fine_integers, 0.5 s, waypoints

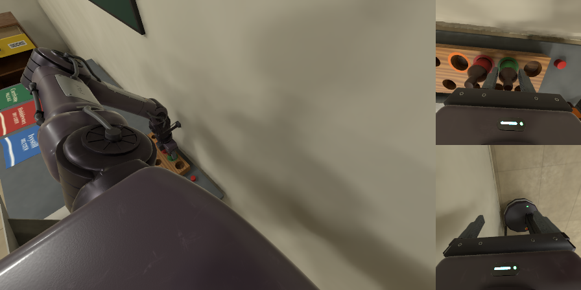R 155 -466 251, 0 0 -100, -100 0 0, 110. L 250 561 78, 0 0 -100, 1 -100 0, 44. Base. Head 48 54. Camera 101 55 799, 40 43 -81, 74 -67 0
15495,-46589,25142,22167,-22216,-3,11000,25028,56087,7760,-31374,-186,-28,4413,0,0,0,8304,9402

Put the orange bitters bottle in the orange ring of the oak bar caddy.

15483,-46591,25155,22178,-22226,-2,11000,25087,56156,8685,-31397,-178,-8,4391,-3,-2,-1,8304,9402
